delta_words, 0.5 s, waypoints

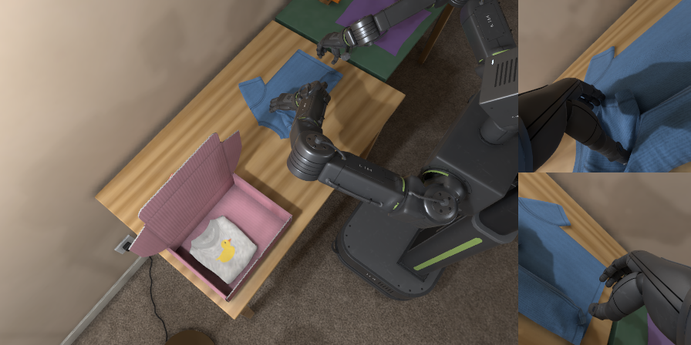R 191 1008 854, 0 100 0, -78 0 63, 35, tips 12 15 104, 17 63 105, 3 63 105, -10 63 103, -23 65 92. L 52 1100 707, -2 100 0, 86 2 -51, 81, tips 13 10 103, 18 -85 105, 3 -83 105, -10 -83 102, -23 -83 89. Base. Camera 1116, -4 92 40, 100 4 0

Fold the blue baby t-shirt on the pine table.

R right 0t500501500i500500500m500500500r500499500l500500500 L left 1 away 1 tipaway 0 close 59t502452498i499524501m500511499r500505500l500504502 B500500500
